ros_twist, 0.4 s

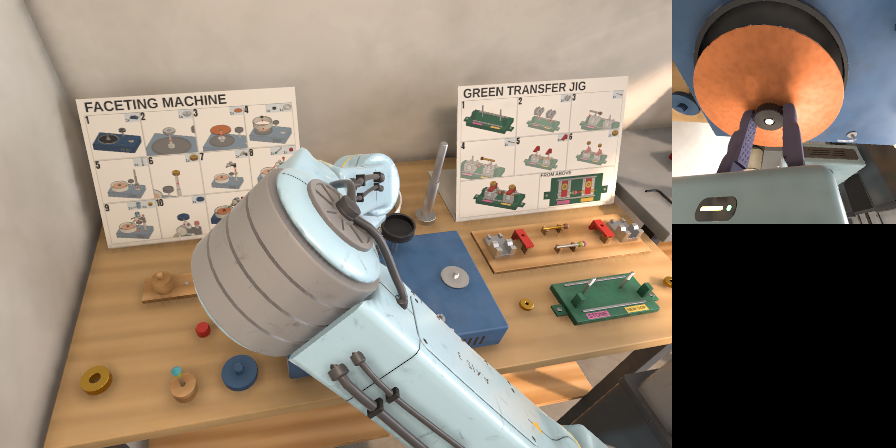R 204 -406 118, 1 0 -100, -96 -30 -1, 31. Base. Camera 344 29 690, -16 -69 -71, -98 19 4

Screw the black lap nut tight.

twist: {linear: {x: 0.000, y: -0.001, z: 0.000}, angular: {x: 0.00, y: 0.00, z: 0.01}}
gripper: {position: 0.042}
cmd_vel: {linear: {x: 0.000, y: 0.000}, angular: {z: 0.000}}
